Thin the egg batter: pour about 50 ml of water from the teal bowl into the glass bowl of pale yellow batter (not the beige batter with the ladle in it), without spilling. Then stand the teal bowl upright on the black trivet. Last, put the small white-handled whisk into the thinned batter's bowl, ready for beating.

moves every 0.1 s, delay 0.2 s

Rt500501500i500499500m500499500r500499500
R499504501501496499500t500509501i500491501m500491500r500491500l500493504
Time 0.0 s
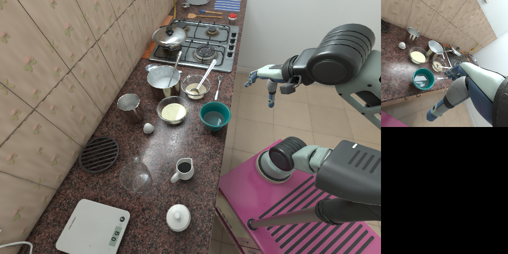C558 R551596339500600500449501586081t513490603i518589604m503590605r489590602l476588586e646597270

R498512504502490498500t500512501i500486501m500488500r500488500l500491504
R496521507503483497500t500514501i500487501m500488500r500489500l501491504
R495527509505478496500t500512500i500489500m500488500r500488500l501492503
R494530510506476496500t500505500i500498500m500499500r500493500l500494502
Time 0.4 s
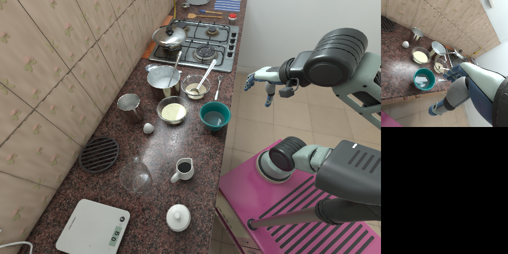C558 R550600340502600502440500580066t513500605i518577605m503580605r489580602l476580590e648596272

R494531511505475496500t501518498i500491499m500495499r500494500l500494501
R494531511505475495500t500502500i500499500m500499500l500496500
R495530510506475495500t501516497i500491499m500493499
R495531510506475496500t500494500i500501500m500497500
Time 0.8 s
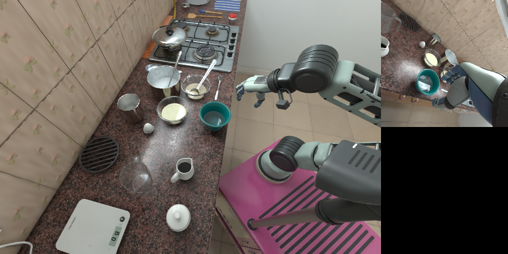C558 R548615346507599512413500549041t513516604i518567605m503572605r490570602l477571592e659593286

R495531510505476496500i500502500
R494532511505476495500t499491501
R494533513505475495500
R493535516505476495500
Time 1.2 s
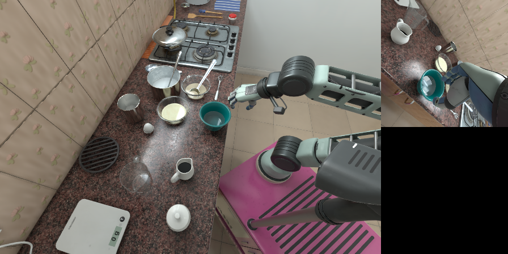C558 R546627351507597522402503518043t513512604i518568605m503569605r490569602l477571592e664591297

R491538519505478496500
R491535519504482497500
R493527516502488498500
R495516511501494499500
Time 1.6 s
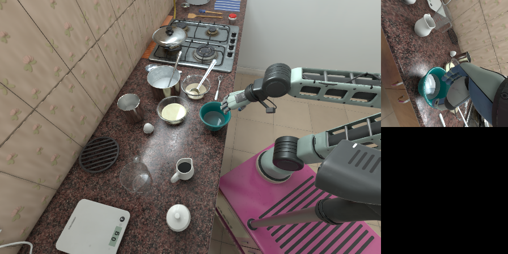C558 R542643359505595531402510484046t512510604i518568605m503569605r490569602l477571592e663586313

R498506504
hold
hold
hold
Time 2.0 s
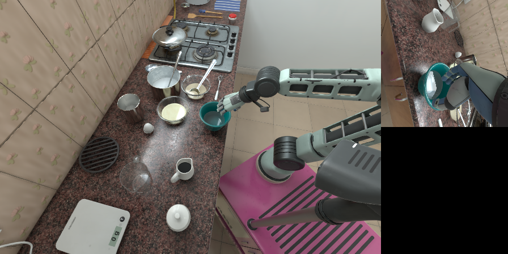C558 R541649363503594533404512476046t512510604i518568605m503569605r490569602l477571592e659584320

hold
hold
R500498499
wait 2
R500501499
R499509499
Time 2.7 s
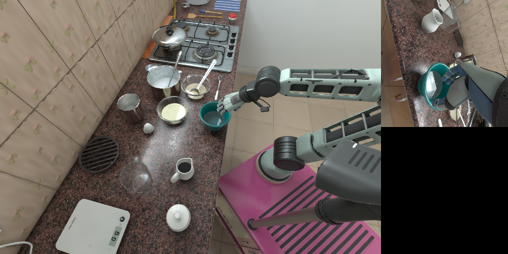C558 R541649362503594533404512476046t512510604i518568605m503569605r490569602l477571592e659584320

R498519499501500500500
R498525499
R498528500
R499527500
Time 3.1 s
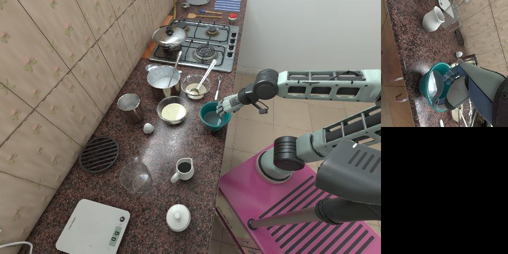C558 R540653362503594533404512476046t512510604i518568605m503569605r490569602l477571592e658583320

R499525500
R499521500
R500516500
R500508500
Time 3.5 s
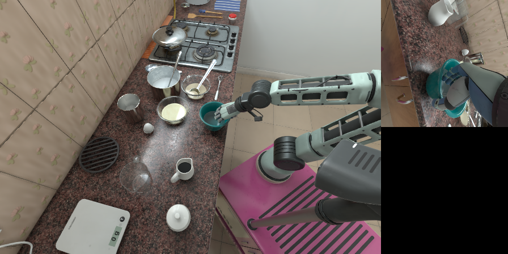C558 R539666363503594533404512476046t512510604i518568605m503569605r490569602l477571592e653581323

R500502500
hold
R500499499
hold
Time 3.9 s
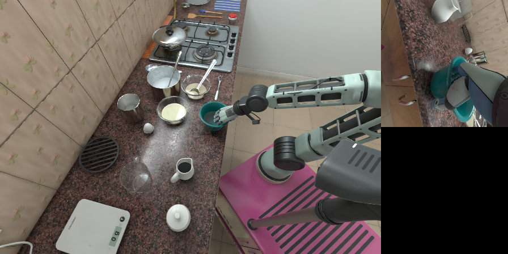C558 R539670363503594533404512476046t512510604i518568605m503569605r490569602l477571592e652581323

hold
Rt500509500i500494500m500494500r500494500l500494500
Rt500520500i501493501m499492502r499490501l499485501
Rt501524498i501484497m500485495r499485497l499485500
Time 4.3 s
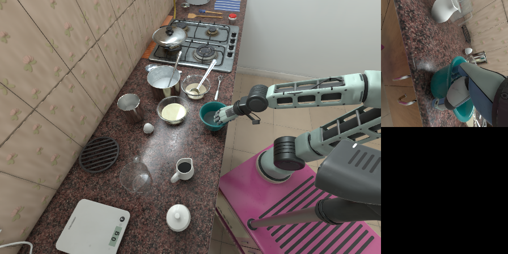C558 R539670363503594533404512476046t512510604i518568605m503569605r490569602l477571592e652581323

Rt502524496i500484497m501485495r500485496l500486499
Rt503522494i499485495m501486494r501485495l503487497
Rt503526490i499485494m501487492r502486493l504488496
Rt502528487m500487492r502487492l505488495
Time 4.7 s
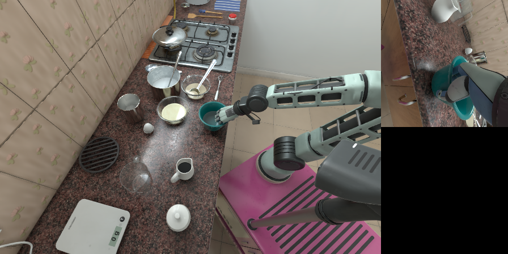C558 R539670363503594533404512476006t514534603i518553604m504551601r489551599l476552592e652581323

Rt501529484m500488491r502488491l505489494
Rt499529483i499486494m499489491r501489491l504491494
Rt496529482r501491491l502494495
Rt495529481r501490490l502497496
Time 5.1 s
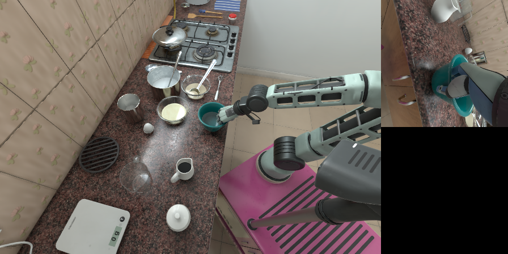C558 R539669363503594533404512476000t517538604i519552603m506544597r491536591l482538586e652581323

hold
hold
R500497500
R500493500t497528482r501495492l502499496
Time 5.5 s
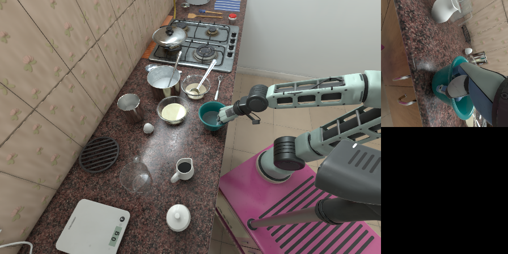C558 R539670363503594533404512476000t518538603i518553603m504541594r492531586l483531580e652581323

R499487501t495528482r502493490
R496483502t493529482r503492489l502499496
R490484507t492529481m500494495r502493489l501499496
R484486512m500494495r501493489l501499496
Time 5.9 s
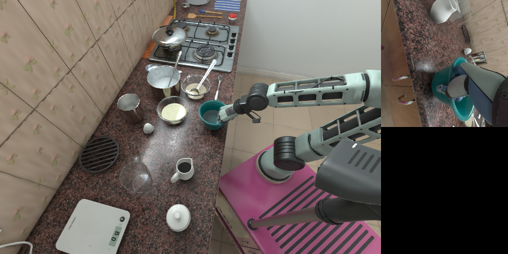C558 R539667363504594533404512476000t518538603i518553603m504540593r492529582l483531577e653581323

R483491513501499501500m501493494r500494489l501499497
R485495512
R489496509
R492496506
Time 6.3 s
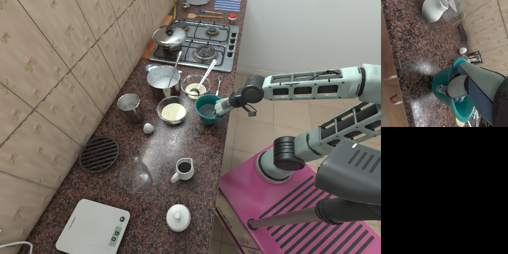C558 R533662368503594533404512476000t518538603i518553603m504539593r493526575l484529572e647579325

hold
Rt495528482r499507511
Rt494529482r499506511
Rt492529481r499507511
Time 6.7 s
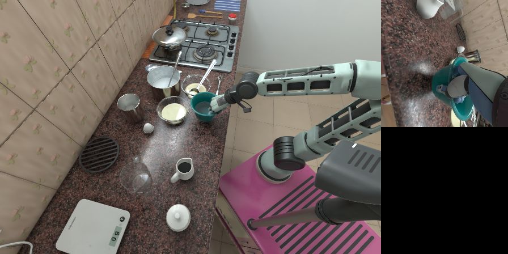C558 R530661371503594534404512475000t518538603i518553603m504540593r493523569l483528571e643578327

Rt491529481r499508510
Rr499507510
Rm502491493r500503506
hold
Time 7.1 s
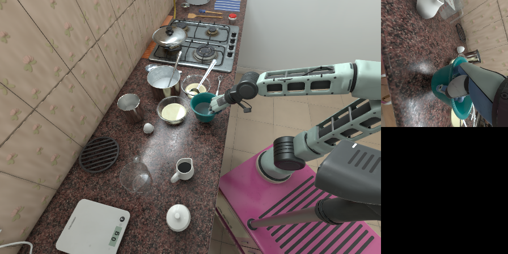C558 R530661371503594534404512475000t518539603i518552603m504540593r491530580l484529572e643578327

R499498499
R497496500502498500500
R495494502504497500500
R491491503505497499500
